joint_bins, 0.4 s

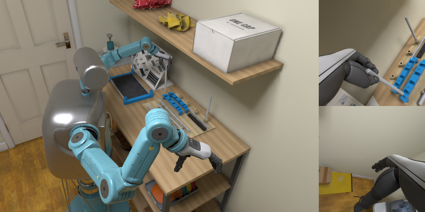R joints 119 64 -44 75 66 -115 9, 438 -514 512, 9 -1 -100, 98 -17 9, 96, tips 15 -12 123, 21 106 124, 4 106 125. L joints 63 77 -31 96 73 -71 15, 530 491 282, 15 0 -99, -99 -4 -15, 2, tips 15 -38 124, 24 -57 126, 6 -54 125. Torso joints 309. Base. Camera 234 -960 1122, 14 77 -62, 99 -15 4

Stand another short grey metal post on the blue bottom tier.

128 128 128 128 128 128 128 255 128 128 128 128 128 128 128 128 128 102 205 101 133 215 189 77 0 128 128 128 128 128 128 128 128 128 128 128 128 128
